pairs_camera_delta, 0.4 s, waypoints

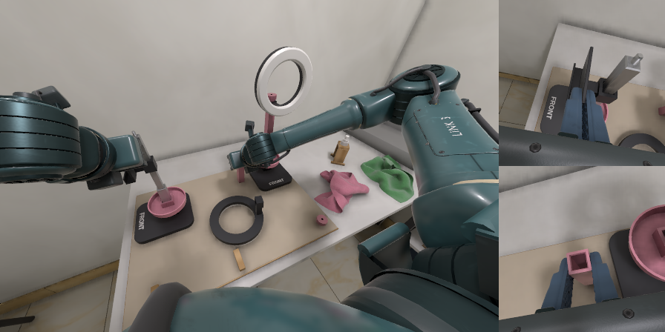R -31 -13 582, -28 13 95, 92 -25 31, 21. L -258 -1 346, -30 10 95, 92 -25 31, 3. Base. Head -24 40. Camera 466, 0 -76 -64

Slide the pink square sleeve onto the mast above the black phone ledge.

R: position x=+0 y=+0 z=+0 grip=-21 | L: position x=+1 y=+45 z=+37 rotation rx=-0.2 ry=+0.2 rz=+0.0 grip=-3 | base forward=+0 left=+0 turn_left=+0.0
